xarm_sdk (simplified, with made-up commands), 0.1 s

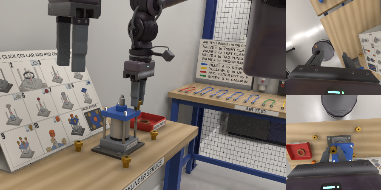R 449 -98 144, 0 0 -100, -5 100 0, 24. L 378 276 292, 0 0 -100, 88 -48 0, 62. Base. Camera 26 678 358, 45 -87 -21, -88 -48 8
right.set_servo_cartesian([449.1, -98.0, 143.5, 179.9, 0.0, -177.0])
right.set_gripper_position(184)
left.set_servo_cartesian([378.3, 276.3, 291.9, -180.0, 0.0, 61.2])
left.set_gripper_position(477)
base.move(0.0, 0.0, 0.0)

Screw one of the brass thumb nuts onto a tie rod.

right.set_servo_cartesian([448.3, -97.9, 143.2, 180.0, -0.1, -203.0])
right.set_gripper_position(3)
left.set_servo_cartesian([378.0, 276.5, 291.9, -180.0, 0.0, 61.2])
